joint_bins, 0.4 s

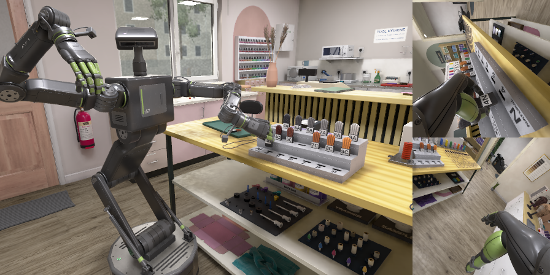R joints 54 108 -7 114 110 -93 20, 290 -425 350, 0 0 -100, 100 0 0, 96, tips 15 -12 123, 21 106 124, 4 106 125, -13 107 122, -28 104 102. L joints 87 22 -99 89 26 -98 37, 601 188 91, 16 81 -56, -98 20 1, 15, tips 16 -26 124, 15 -67 125, 7 -45 62, -10 -43 56, -22 -41 51. Torso joints 390. Base. Camera 1020 -844 421, -57 77 -28, 81 59 -2

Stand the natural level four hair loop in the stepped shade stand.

128 128 127 128 128 128 128 255 128 128 128 128 128 128 128 128 128 128 128 128 128 128 128 125 125 126 121 124 133 128 0 128 128 128 128 128 128 128 128 128 128 128 128 128 128 128 128 128 128 128
